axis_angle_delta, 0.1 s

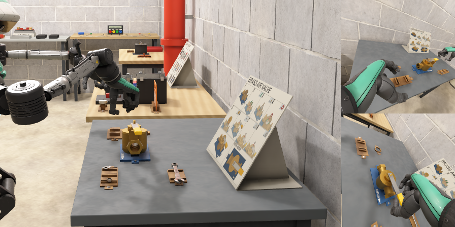R 505 -168 154, 1 0 -100, 83 55 1, 19, tips 17 23 106, 17 71 108, 7 43 74, -10 40 66, -21 39 59. L 479 310 172, -20 -78 -59, -97 25 1, 67, tips 15 -6 124, 23 -87 125, 6 -88 125, -10 -41 66, -21 -39 59. Base. Camera 198 -1937 534, 25 95 -20, 97 -25 0

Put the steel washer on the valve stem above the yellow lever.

right position: -1.7 -2.6 -1.2; rotation: -0.02 0.02 1.00 9.8; gripper: 1.9; thumb: 0.0 0.0 0.0; index: 0.0 0.0 0.0; middle: 0.0 0.0 0.0; ring: 0.0 0.1 0.0; little: 0.0 0.0 0.0
left thumb: 0.0 0.0 0.0; index: 0.0 0.0 0.0; middle: 0.0 0.0 0.0; ring: 0.0 0.0 -0.1; little: 0.0 0.0 -0.1
base: 0.0 0.0 0.0
